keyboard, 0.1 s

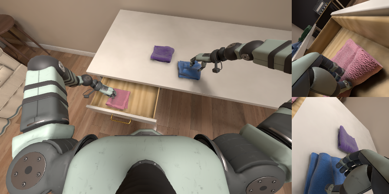R 299 508 419, -1 100 0, -71 -1 70, 37, tips 13 15 104, 18 64 105, 3 64 105, -10 64 102. L -238 688 305, 15 99 -3, -97 16 21, 5, tips 12 -26 105, 18 -44 106, 1 -44 106, -10 -41 102. Base. Head 0 66. Camera 1398, 0 91 41, 100 0 0

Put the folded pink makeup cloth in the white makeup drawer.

L> a2 j1 z21 thumb -1 8 0 index 0 -7 -1 middle 0 -6 0 ring 0 -2 1
